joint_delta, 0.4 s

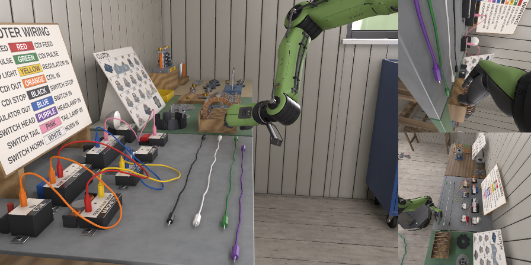R joints -54 72 106 -97 79, 119 -637 53, -66 -58 -48, 60 -79 13, 10, tips 15 28 124, 16 62 125, 7 44 74, -10 40 66. Torso joints 728. Base. Camera 1025 27 358, -71 -64 -28, -67 74 0

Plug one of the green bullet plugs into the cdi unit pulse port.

R503496498502503492t499502500i499501500m500500500r500500500 B500500500
